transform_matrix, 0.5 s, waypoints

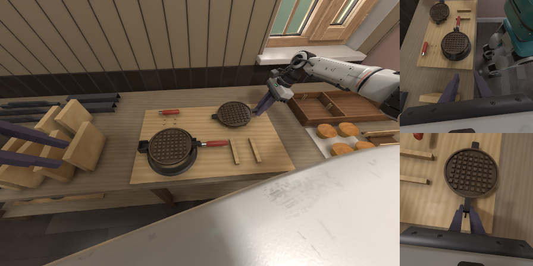R 505 -460 49, 7 31 -95, 97 -24 0, 19. L 396 257 240, -2 -50 -87, -100 4 0, 45. Base. Head -19 54. Camera 140 -24 534, 56 -19 -81, -32 -95 0
right matrix: 0.233 0.970 0.074 0.505 0.920 -0.244 0.307 -0.460 0.315 -0.004 -0.949 0.049; gripper: 0.019
left matrix: -0.034 -0.999 -0.024 0.396 -0.865 0.042 -0.500 0.257 0.500 0.003 -0.866 0.240; gripper: 0.045
base: 0.000 0.000 0.000
head: -0.330 0.943

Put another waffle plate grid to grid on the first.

right matrix: 0.243 0.970 0.019 0.523 0.965 -0.244 0.095 -0.390 0.097 -0.004 -0.995 0.183; gripper: 0.000
left matrix: -0.035 -0.999 -0.023 0.395 -0.865 0.042 -0.500 0.257 0.501 0.002 -0.865 0.240
